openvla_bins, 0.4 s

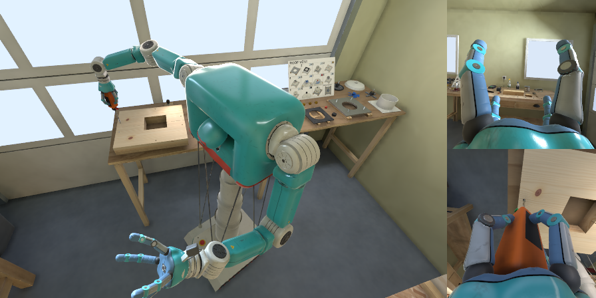R -654 -278 1238, -7 71 70, 92 32 -24, 35, tips 0 -24 121, 25 0 121, 0 25 121, -23 0 121. L -194 255 433, -79 -17 -59, 16 -98 8, 126, tips 0 73 123, 73 0 123, 0 -73 123, -73 0 123. Base. Camera 910, 3 -71 -70

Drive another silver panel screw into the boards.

128 129 129 128 128 128 40 128 128 128 128 128 128 128 128 128 128 128 128 128 128 128 128 128 128 255 128 128 128 128 128 128 128 128 128 128 128 128 128 128 128
